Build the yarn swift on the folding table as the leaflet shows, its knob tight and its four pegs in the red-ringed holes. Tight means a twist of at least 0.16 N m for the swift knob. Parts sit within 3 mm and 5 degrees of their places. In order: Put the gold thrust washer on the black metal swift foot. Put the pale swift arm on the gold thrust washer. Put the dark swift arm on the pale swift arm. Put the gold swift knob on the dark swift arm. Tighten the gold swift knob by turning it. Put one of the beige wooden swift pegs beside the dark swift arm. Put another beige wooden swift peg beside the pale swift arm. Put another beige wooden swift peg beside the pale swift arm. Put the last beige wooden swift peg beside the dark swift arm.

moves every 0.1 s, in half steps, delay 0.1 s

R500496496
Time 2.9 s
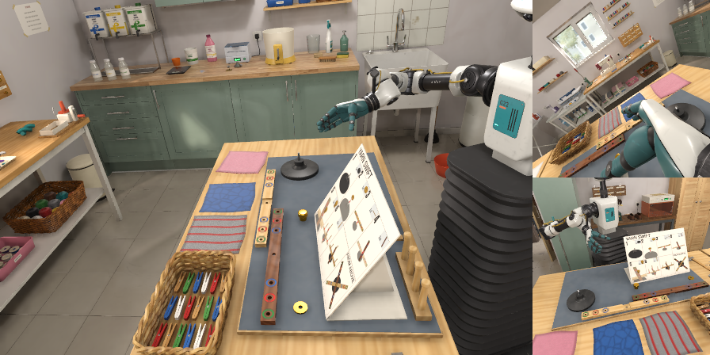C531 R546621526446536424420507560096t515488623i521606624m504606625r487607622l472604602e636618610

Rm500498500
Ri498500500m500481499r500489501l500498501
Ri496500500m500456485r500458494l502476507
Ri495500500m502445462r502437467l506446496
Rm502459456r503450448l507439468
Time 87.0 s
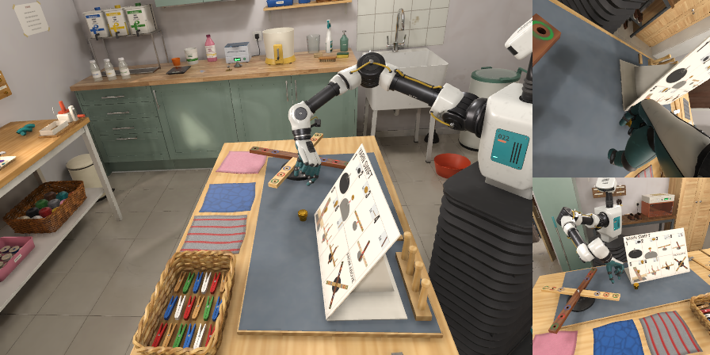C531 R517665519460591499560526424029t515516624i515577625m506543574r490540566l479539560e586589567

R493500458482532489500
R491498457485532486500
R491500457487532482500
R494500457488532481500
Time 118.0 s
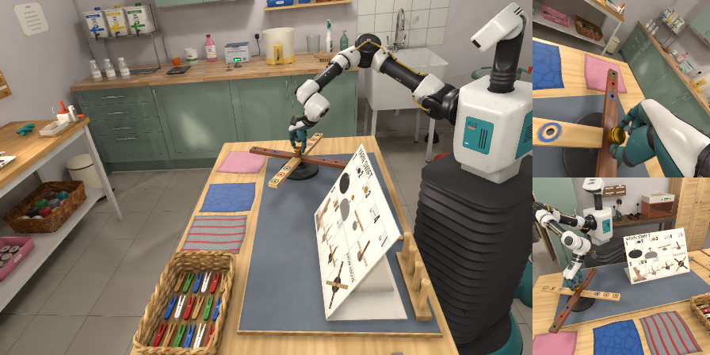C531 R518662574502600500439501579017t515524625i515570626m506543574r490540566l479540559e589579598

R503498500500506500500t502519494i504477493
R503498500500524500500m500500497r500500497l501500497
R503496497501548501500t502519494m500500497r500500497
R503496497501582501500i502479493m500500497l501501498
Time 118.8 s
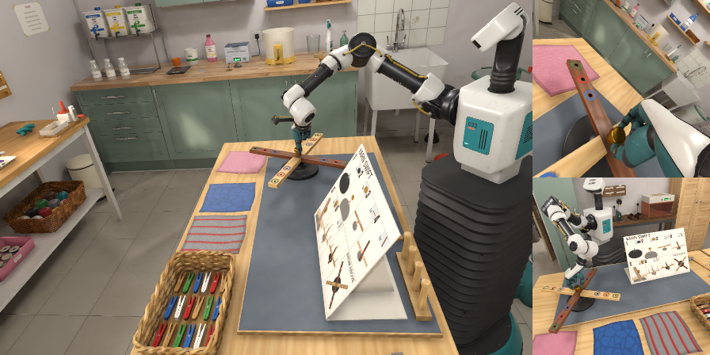C531 R518663574501600501505499600014t514526624i515567625m507543567r490540560l479540554e578574578

R503496500501622501500m500500497r500501498l500501498
R503496500500622500500
R503496500500620500500
R503496500501622501500t504519495m500502499r500501499l500501499
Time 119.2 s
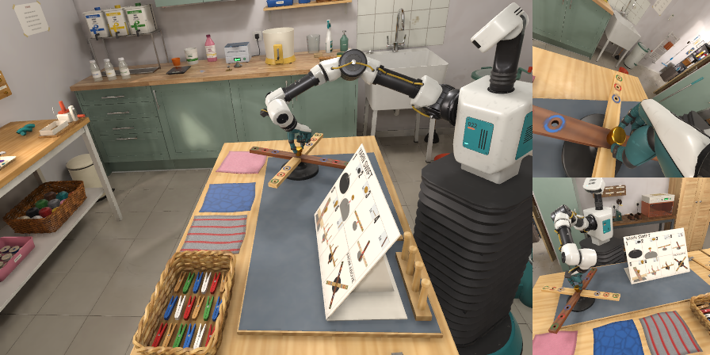C531 R518663574502600501577498563014t514526624i515567625m507543564r490541557l478541552e569585570

R504496501501620501500
R504496501501620501500
R504496501501618501500t502515497i502484496r500501500
R504496501500600500500t501505499i501495499m500499500r499500500
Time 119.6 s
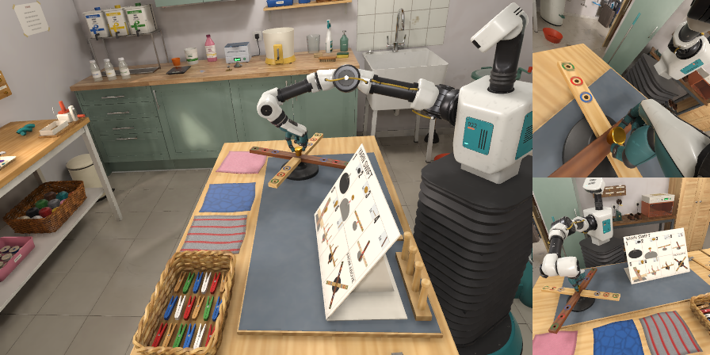C531 R517663574502600501599498486015t514526624i515567625m507545563r490542556l478542551e567597575

R506496500500570500500t500499500i500501500r500499500
R506498500499518501500t500497500i500503500r500499500
R506496500499468501500t501496500i500504500
R506498500499422501500
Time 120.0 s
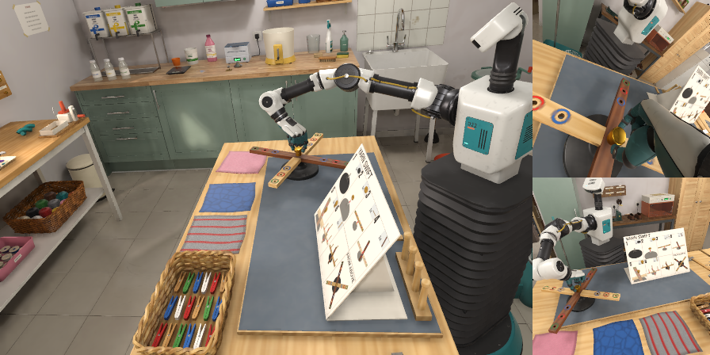C531 R517663574502600501581498442018t513524624i515570626m507544563r490541556l478542551e570598582

R504496496499394501500m500500502r500500502l500499501
R504496499499380499500i500501500m500499506r500498503l500500503
R506494500499378499500r500499506l500499504
R506496500499378499500m500500506r500500504l501497504
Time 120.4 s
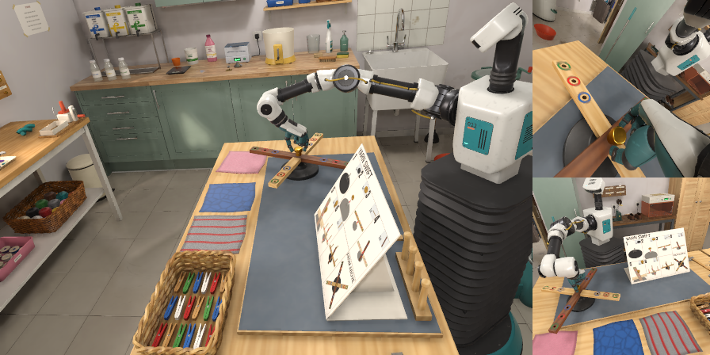C531 R517663574502600500599498511022t514521624i515573626m507544567r490540559l478541553e567593572

R506494500500376500500m500500506r500499503l501498505
R504494501500376500500r500500502
R503494500500376500500r500500502
R503496500497378500500r500500502l500500502
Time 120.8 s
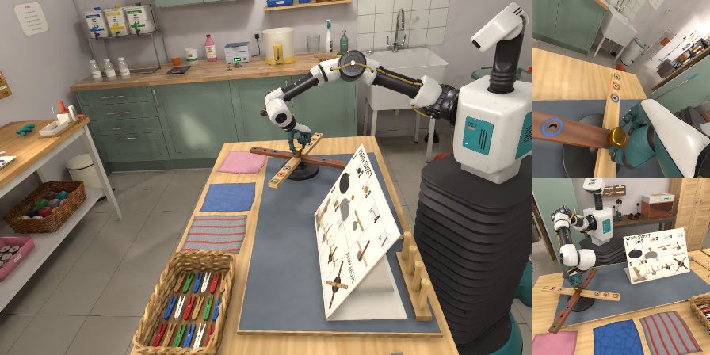C531 R518663574501600501558499581022t514521624i515573626m507543573r490539563l479539558e573579572

R504496499497378500500m499500501r500500502
R504496499497378500500
R503496497500382500500t501504501i500494500
R503496497500402500500r500501501
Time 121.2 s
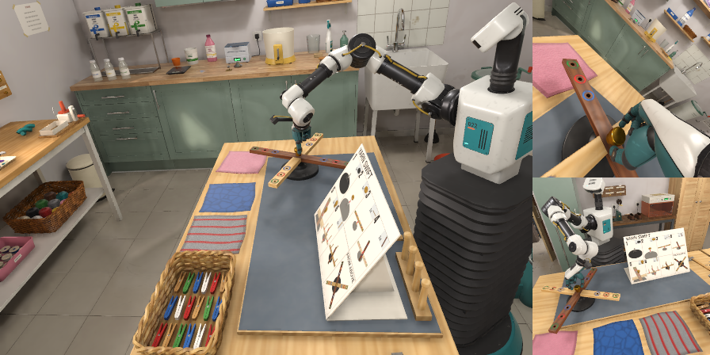C531 R518663575502600500489500599022t514521624i515573626m506543574r490540565l479539560e581574582

R503496497500432500500t500504500i500494500
R501496499500482500500t500506500i500498500
R501496499501532501500t500503499
R500496497501578501500t500508498i501490497m500500499r500500499l500500499
